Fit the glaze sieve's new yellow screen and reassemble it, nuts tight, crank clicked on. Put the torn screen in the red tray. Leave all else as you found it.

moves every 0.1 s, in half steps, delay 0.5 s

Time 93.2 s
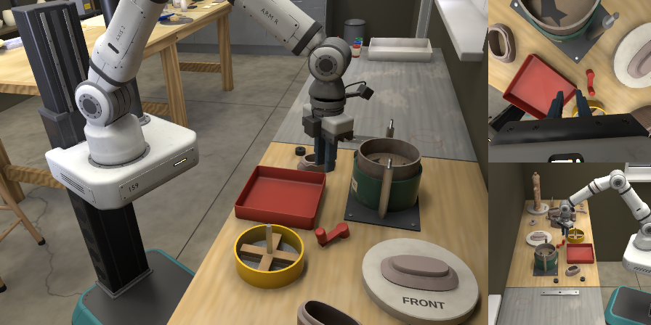C531 R538614433499600500544500410023e463506460

R567498569
R550520549
R532540533
R515550516
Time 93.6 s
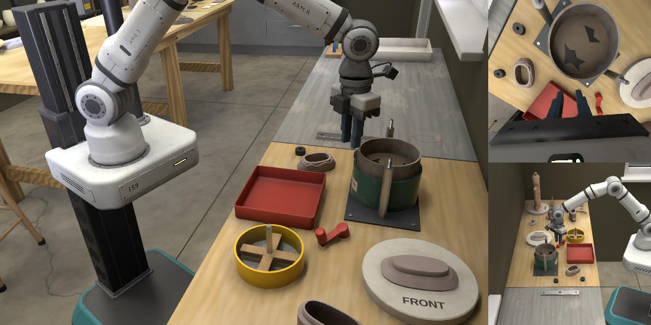C531 R557611451499600500544500410023e473512468

R505548506
R501538501
R500526500500500500477
R500512500
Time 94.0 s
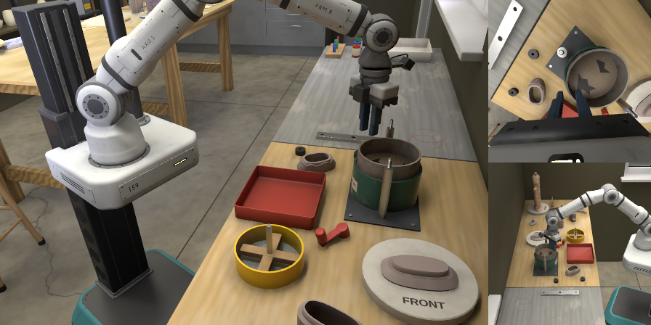C531 R569613464499600500544500410023e482520474

hold
hold
hold
hold
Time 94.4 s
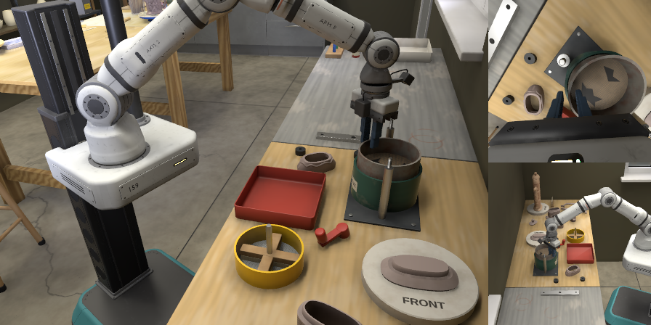C531 R571622466500600500544500410023e486525475

hold
hold
R500486500
R499470501
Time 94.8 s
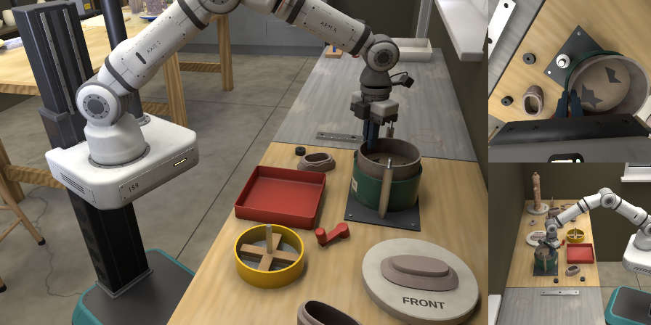C531 R571623466499600500544500410004e487525475

R497442500
R494420500
R482406498
R466406495
R440428492
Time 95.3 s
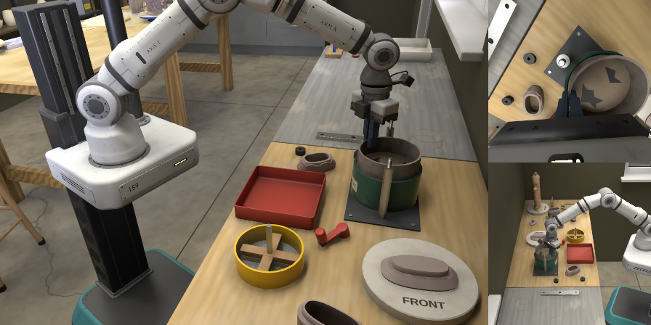C531 R571621466499600500544500410003e486525475

R417458491
R393494489
R379520485500500500500
R372534486
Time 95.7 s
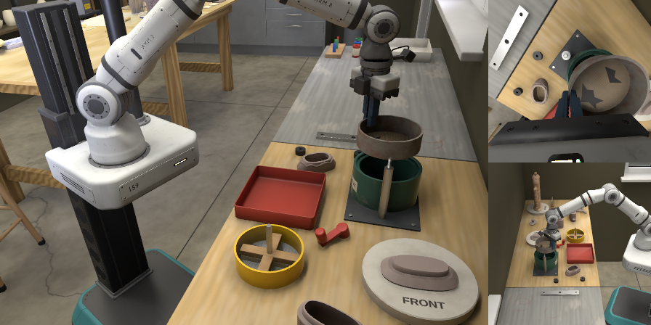C531 R568605465500600500544500410003e481519475

R373538488
R373540488
R378544486
R392558487
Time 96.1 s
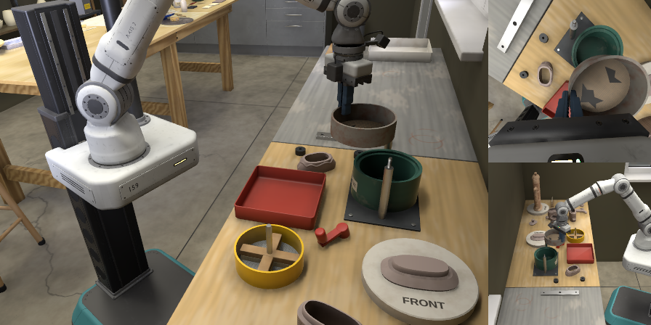C531 R550598463500600500544500410003e467506475

R413572490
R445580493
R470578497
R489560499
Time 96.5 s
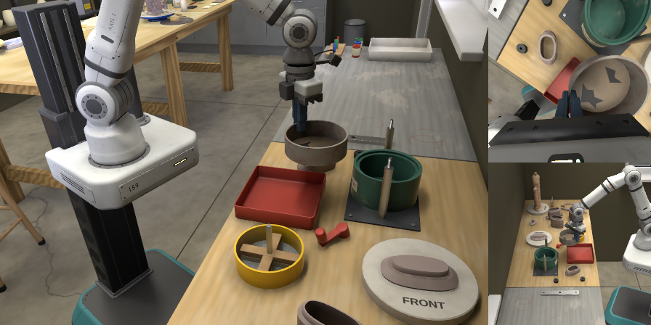C531 R523607461500600500544500410003e450495475

R497538500
R500516500
R500506500
hold
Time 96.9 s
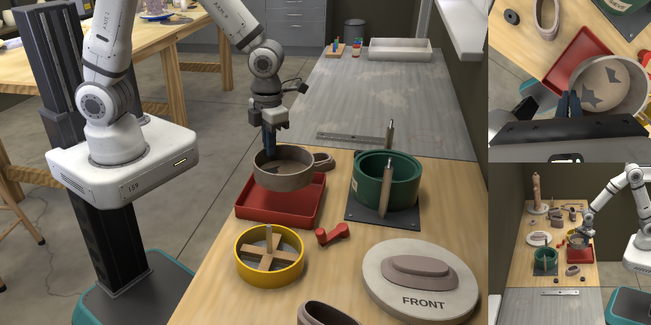C531 R507622459500600500544500410003e445494474

hold
hold
hold
hold
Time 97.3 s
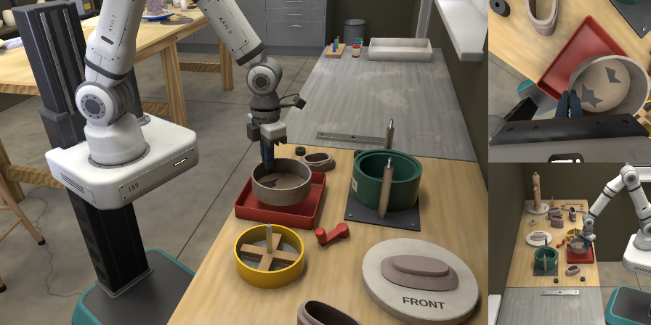C531 R506629459500600500544500410003e451496472

R502498509
R506498519
R509498525
R507500523
R504500513
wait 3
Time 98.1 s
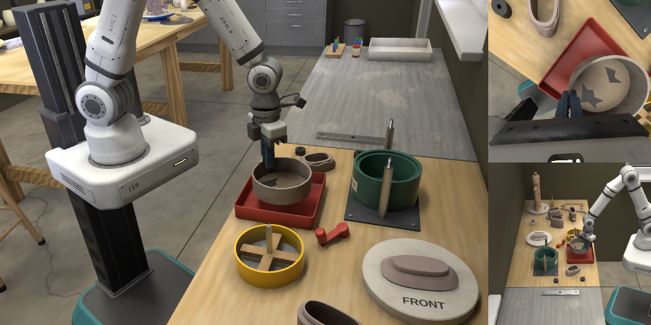C531 R507629460500600500544500410003e452497473

hold
hold
hold
R500506500
R500516500499498499500
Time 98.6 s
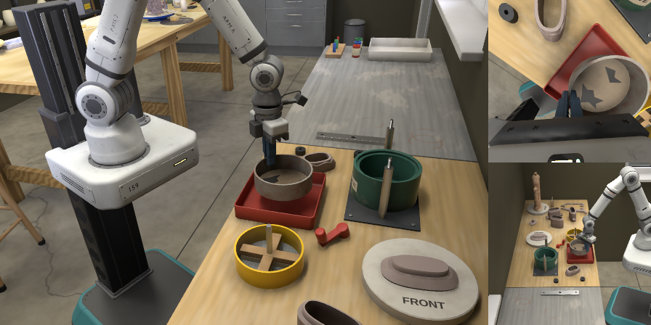C531 R508629463500600500544500410003e452497474

R500532500
R500544500
R501546499
R500540500
R500528500
R500516500
R500508500
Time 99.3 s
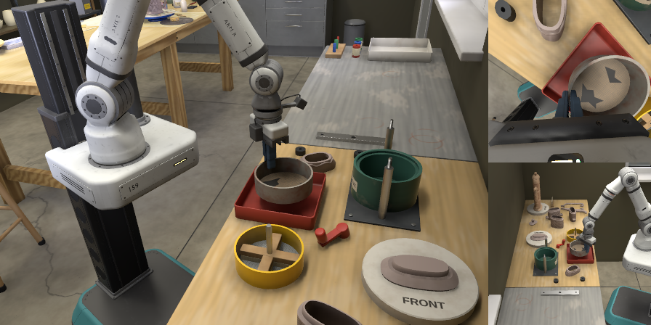C531 R508633463500600500544500410003e455498474

R500504500500500500513
hold
hold
hold
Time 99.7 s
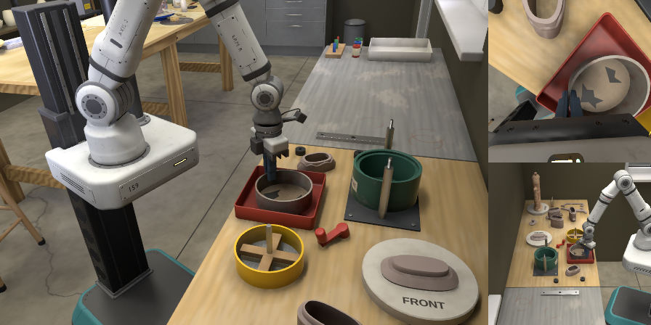C531 R508641463500600500544500410003e461502473

hold
hold
hold
hold
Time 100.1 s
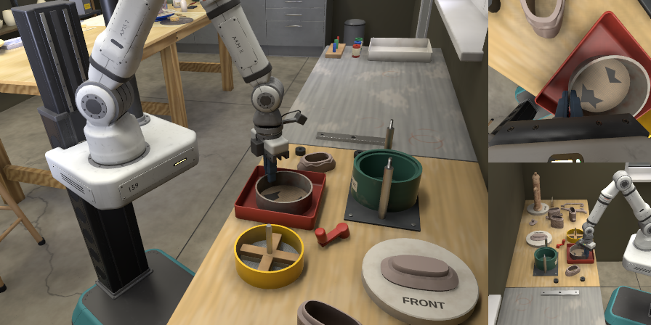C531 R508642463500600500544500410003e462503473

R500488500
R500474500
R499452499
R497436494
R495438480
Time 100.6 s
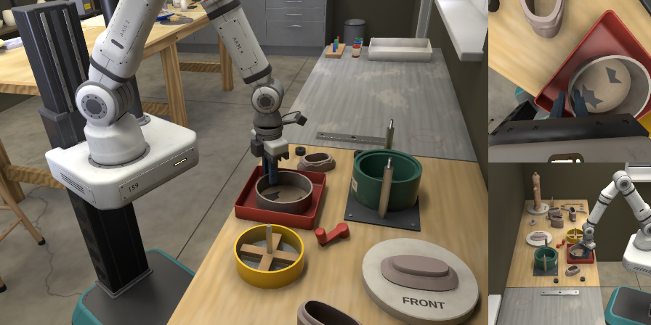C531 R508642463500600500544500410016e462503473

R489454461500502500508
R484482434
R479502411500500500500
R476514392
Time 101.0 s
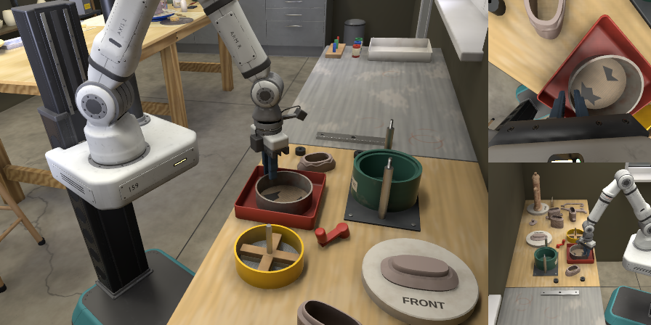C531 R508637463500600500544500410016e458500473

R474518384
R471518381
R472520382
R477516397
